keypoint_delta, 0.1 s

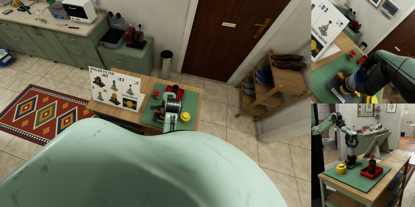R 69 739 399, 0 100 0, 8 0 100, 47, tips 20 24 148, 31 89 150, 8 90 150, -13 52 67. Camera 1800, 0 87 49, 100 0 0

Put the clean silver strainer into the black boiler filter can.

R499532499501500515499500485t502523495i498489498m500488497r500500500
